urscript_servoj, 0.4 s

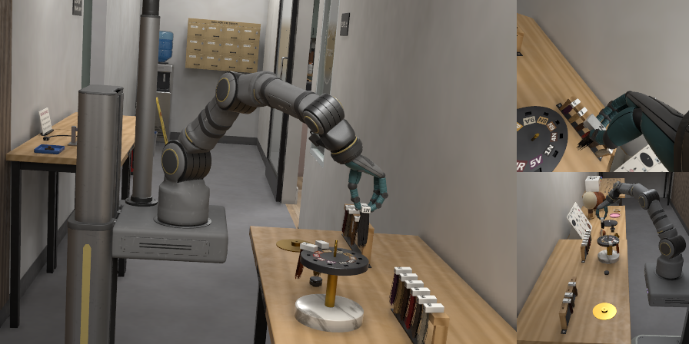R joints 49 36 -14 62 47 72 -78, 435 -381 272, 3 3 -100, 99 14 4, 13, tips 13 26 104, 17 52 105, 4 51 105. Torso joints 568. Base. Camera 89 -1733 594, 9 98 -19, 99 -7 8
servoj([0.8511, 0.6268, -0.2462, 1.0888, 0.8213, 1.2600, -1.3544])
rq_move(213)
set_thumb([0.013, 0.026, 0.104])
set_index([0.017, 0.052, 0.105])
set_middle([0.004, 0.051, 0.105])
set_torso([0.568])
set_base([0.000, 0.000, 0.0000])

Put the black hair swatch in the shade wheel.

servoj([0.9475, 0.7729, -0.1920, 1.1404, 0.8606, 1.2247, -1.6437])
rq_move(255)
set_thumb([0.014, 0.038, 0.100])
set_index([0.017, 0.044, 0.102])
set_middle([0.003, 0.046, 0.104])
set_base([0.000, 0.000, -0.0003])
